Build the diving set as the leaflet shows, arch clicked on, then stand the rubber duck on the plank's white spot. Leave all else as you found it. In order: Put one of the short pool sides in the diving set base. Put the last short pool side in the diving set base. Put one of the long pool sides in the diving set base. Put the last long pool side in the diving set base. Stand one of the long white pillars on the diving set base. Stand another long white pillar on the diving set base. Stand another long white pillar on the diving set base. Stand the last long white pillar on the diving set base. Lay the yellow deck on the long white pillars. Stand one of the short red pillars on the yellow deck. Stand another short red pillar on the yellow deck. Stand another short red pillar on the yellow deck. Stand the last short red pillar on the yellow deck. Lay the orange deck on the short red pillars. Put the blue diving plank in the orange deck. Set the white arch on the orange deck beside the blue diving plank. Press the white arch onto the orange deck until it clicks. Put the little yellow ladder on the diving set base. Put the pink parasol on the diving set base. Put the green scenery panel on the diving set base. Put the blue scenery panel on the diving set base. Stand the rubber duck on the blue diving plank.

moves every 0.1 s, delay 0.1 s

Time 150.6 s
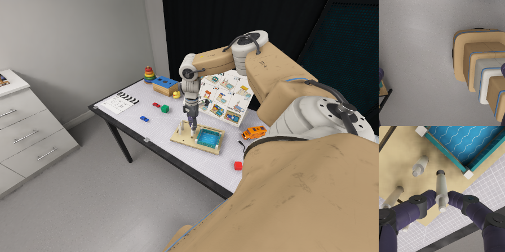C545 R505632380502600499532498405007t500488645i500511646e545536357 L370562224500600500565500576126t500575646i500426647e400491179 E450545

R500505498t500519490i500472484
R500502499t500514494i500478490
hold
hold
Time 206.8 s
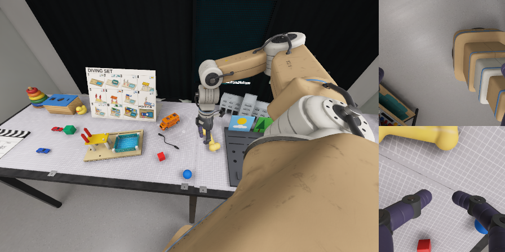C545 R518628358500600500534500406022t500481646i500519647e566535354 L370561224500600500565500576126t500575646i500426647e400490178 E450545

B459479437
B465481447
B471484456
B479488467
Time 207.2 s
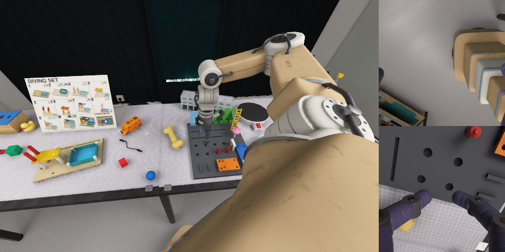C545 R517628359499600500534500406022t500481646i500519647e564535354 L370561224500600500565500576126t500575646i500426647e400490179 E450545

B487493480
hold
hold
hold
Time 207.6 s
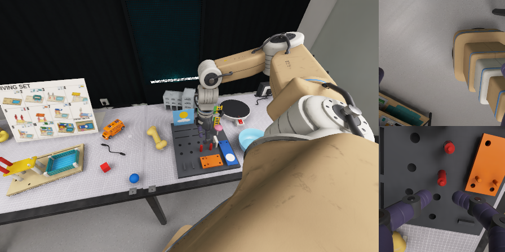C545 R517628359499600500534500406022t500481646i500519647e564535354 L369561224500600500565500576126t500575646i500426647e399491179 E450545

hold
hold
hold
hold
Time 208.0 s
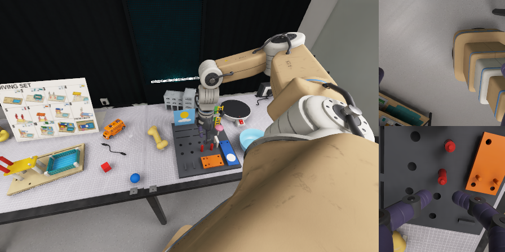C545 R518628359500600500534500406022t500481646i500519647e566535354 L370561224500600500565500576126t500575646i500426647e400490179 E450545

R500500499
R500511498
R500522498
R500527498
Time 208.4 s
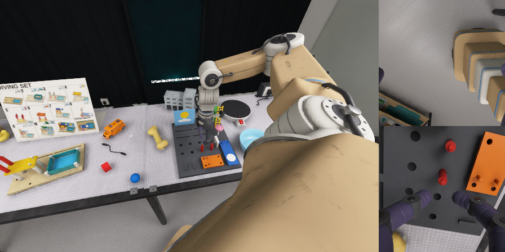C545 R518630359500600500534500406022t500481646i500519647e565536354 L370561224500600500565500576126t500575646i500426647e400490179 E450545

R501526498
R501520498
R500513499
R500505499
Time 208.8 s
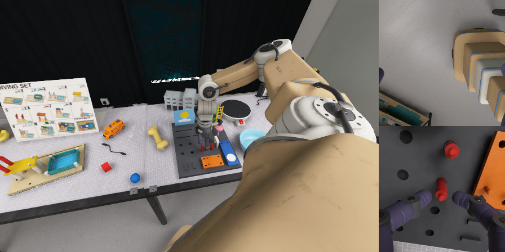C545 R518642358500600499534499406022t500481646i500519647e562540355 L370561224500600500565500576126t500575646i500426647e400490179 E450545

hold
hold
Rt500505500i500494500
R500499499
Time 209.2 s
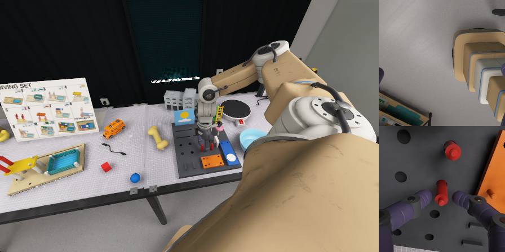C545 R517643358500600500534500406022t500481646i500519647e561541355 L370561224500600500565500576126t500575646i500426647e400490179 E450545

Rt500505500i500494500
Rt500505500i500494500
Rt500506498i500490496
Rt500518491i500472485
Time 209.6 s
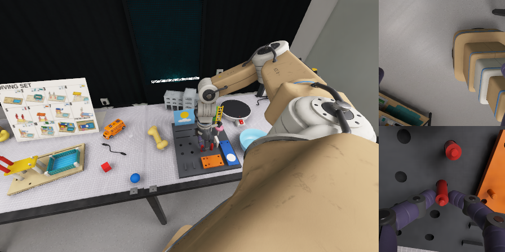C545 R517643358500600500534500406011t500486646i500514647e561541355 L370561224500600500565500576126t500575646i500426647e400490179 E450545

Rt500528482i500459471
Rt500528483
Rt500529482i500458469
Rt500529482i500456467
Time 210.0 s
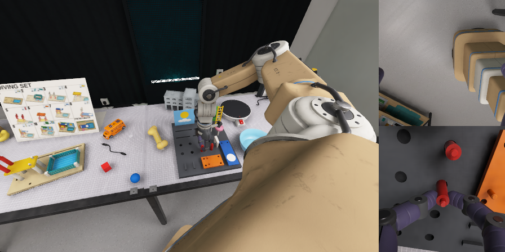C545 R517643358500600500534500406007t500489645i500512646e561541355 L370561224500600500565500576126t500575646i500426647e400490179 E450545

hold
R501497499
R500490499
R498482500
R494474505500501500500
R488468513500503500500
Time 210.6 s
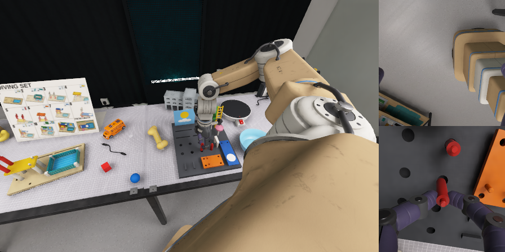C545 R517639359499600500534500406006t500489645i500512646e562540355 L370561224500600500565500576126t500575646i500426647e400490179 E450545

R480466521500504500500
R474468528500505499500
R471470530500506499500
R471470530500506499500
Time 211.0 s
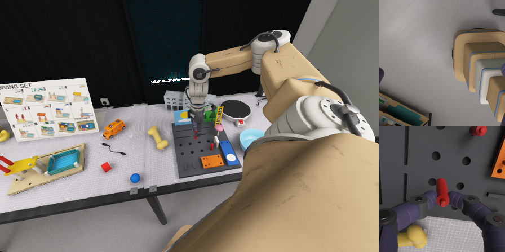C545 R508625369500600499528500404006t500489645i500512646e557535356 L370561224500600500565500576126t500575646i500426647e400490179 E450545

R474472528501506500500e465485500
R478476523501505500500e466481497
R483481518501503500500
R490487511501502500500
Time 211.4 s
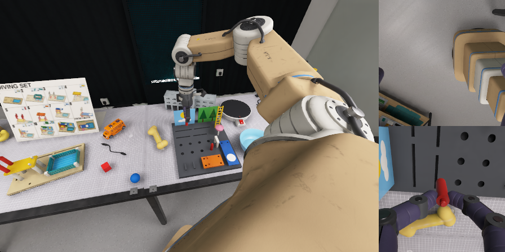C545 R497615380500600499520499402006t500489645i500512646e543527356 L370561224500600500565500576126t500575646i500426647e401490179 E450545

R496493505
hold
hold
R500499498
hold
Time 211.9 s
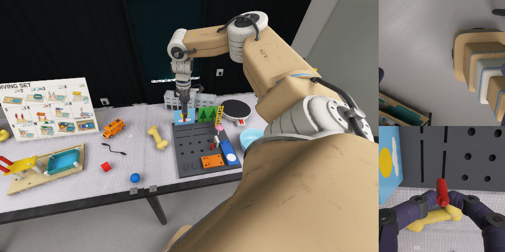C545 R496612383500600500519500402006t500489645i500512646e539526355 L370561224500600500565500576126t500575646i500426647e401490179 E450545

B503502504
B508506510
B514510518
B520514526
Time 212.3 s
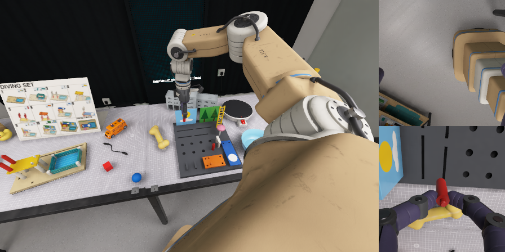C545 R495613383499600500519500402006t500489645i500512646e538526355 L370560224500600500565500576126t500575646i500426647e400490179 E450545

B525519532
B530523539
B534525544
B538529550
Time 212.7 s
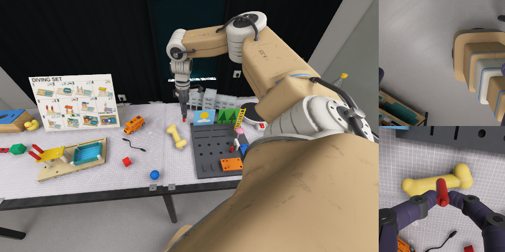C545 R495613383500600500519500402006t500489645i500512646e534526356 L370561224500600500565500576126t500575646i500426647e399490177 E450545

B540531553
B542532554
B543532555
B543533556
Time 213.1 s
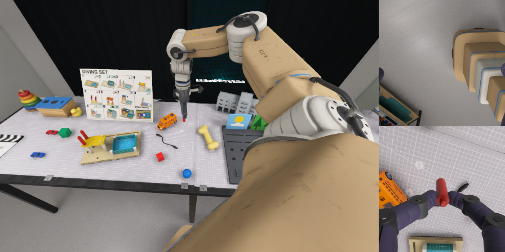C545 R495613383500600500519500402006t500489645i500512646e533526356 L370561224500600500565500576126t500575646i500426647e399490177 E450545

B542533556
B540531553
B538529549
B534526545
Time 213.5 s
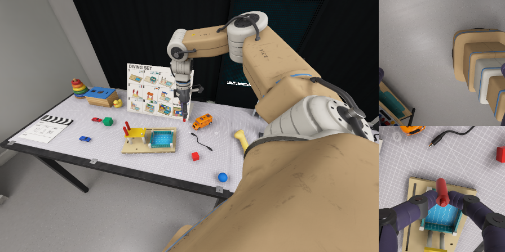C545 R496613383500600500519500402006t500489645i500512646e539526355 L370561224500600500565500576126t500575646i500426647e401490178 E450545

B530523540
B526519534
B521515527
B516511520
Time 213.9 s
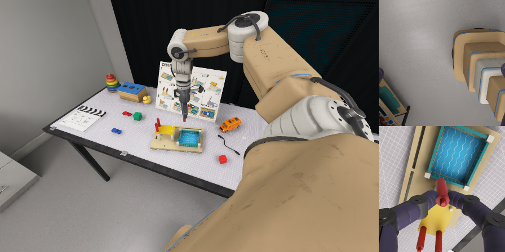C545 R496612383500600500519500402006t500489645i500512646e540526355 L371561224500600500565500576126t500575646i500426647e402490178 E450545

B509507512
Ri500456466
hold
hold
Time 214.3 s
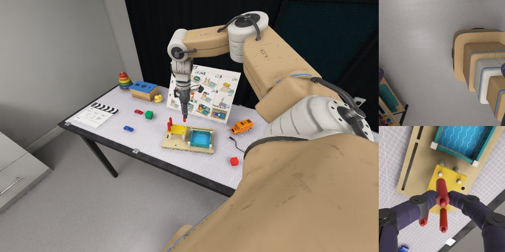C545 R496612382500600500519500402006t500489645i500512646e540526355 L371561224500600500565500576126t500575646i500426647e402490178 E450545

hold
hold
hold
hold
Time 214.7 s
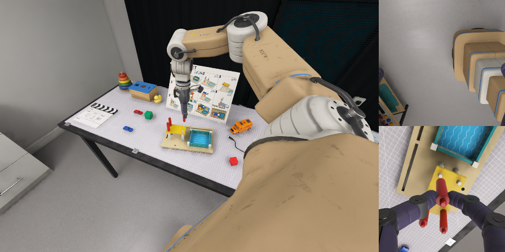C545 R495613383500600500519500402006t500489645i500512646e539526355 L370561224500600500565500576126t500575646i500426647e401490179 E450545

hold
hold
hold
R498506500497500500500
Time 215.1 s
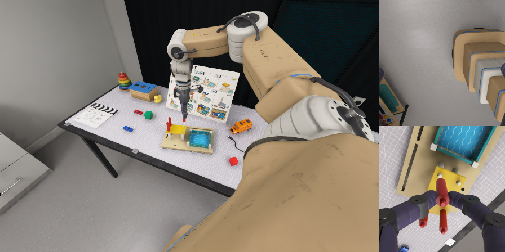C545 R495613383500600500519500402006t500489645i500512646e539526355 L370561224500600500565500576126t500575646i500426647e401490179 E450545

R497514502495500499500
R498514502
R499510500
R501507498500500500500
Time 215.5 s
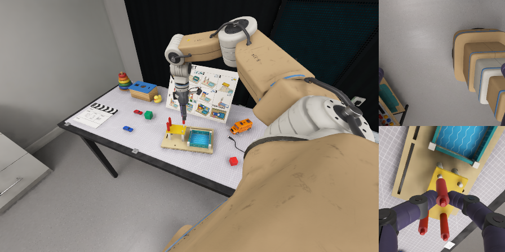C545 R494617384501600495519495402006t500489645i500512646e534529355 L370561224500600500565500576126t500575646i500426647e401490179 E450545

R501505498
hold
hold
R501499499
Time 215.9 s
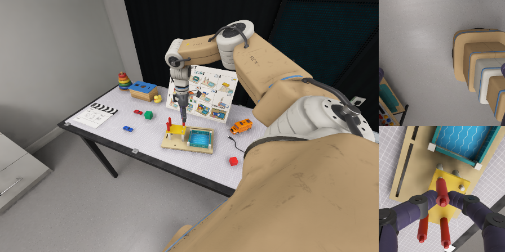C545 R494620384501600495519495402006t500489645i500512646e534530355 L370561224500600500565500576126t500575646i500426647e401490179 E450545

hold
hold
R501499498
R501501498
R501502498
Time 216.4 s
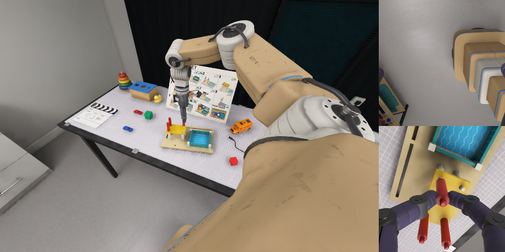C545 R494620384501600495519495402006t500489645i500512646e534530355 L370561224500600500565500576126t500575646i500426647e401490179 E450545

R501502498
R501503498
R501503499
R501503499
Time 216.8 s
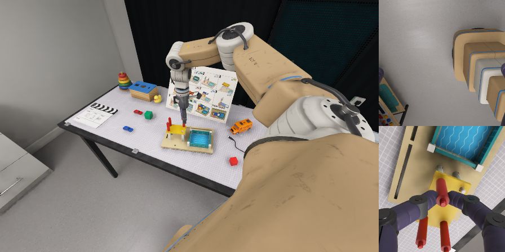C545 R495622383501600495519495402006t500489645i500512646e534531356 L370561224500600500565500576126t500575646i500426647e401490179 E450545

R501504498
hold
hold
hold
Rt500522488i500464476
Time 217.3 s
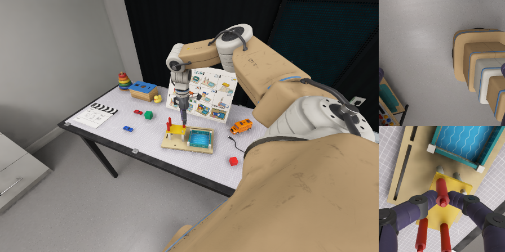C545 R495624384501600495519495402006t500489645i500512646e534532356 L370561224500600500565500576126t500575646i500426647e401490179 E450545

Rt500508497i500486494
Rt500499500i500501500
Rt500497500i500503500
Rt500495500i500504500
R500499499
Rt500498500i500503500
